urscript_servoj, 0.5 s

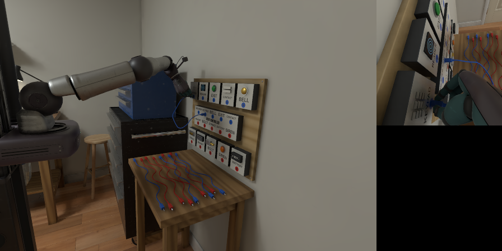R joints 2 71 87 53 71 -92 -12, 752 221 381, 72 29 -63, -8 -86 -50, 0, tips 12 39 123, 15 60 127, 7 45 63, -10 43 56, -22 41 51. Torso joints 728. Base. Camera 200 -785 456, 46 86 -23, 89 -46 4
servoj([0.0277, 1.2315, 1.5271, 0.9205, 1.2383, -1.6103, -0.2022])
rq_move(255)
set_thumb([0.012, 0.039, 0.123])
set_index([0.015, 0.060, 0.127])
set_middle([0.007, 0.045, 0.063])
set_ring([-0.010, 0.043, 0.056])
set_little([-0.022, 0.041, 0.051])
set_torso([0.728])
set_base([0.000, 0.000, 0.0000])

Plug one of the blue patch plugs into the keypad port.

servoj([0.1685, 1.2138, 1.5704, 1.2244, 1.2546, -1.7174, -0.0197])
rq_move(220)
set_thumb([0.014, 0.028, 0.124])
set_index([0.014, 0.067, 0.125])
set_middle([0.007, 0.044, 0.068])
set_ring([-0.010, 0.042, 0.061])
set_little([-0.021, 0.039, 0.055])
set_base([0.000, 0.000, 0.0001])
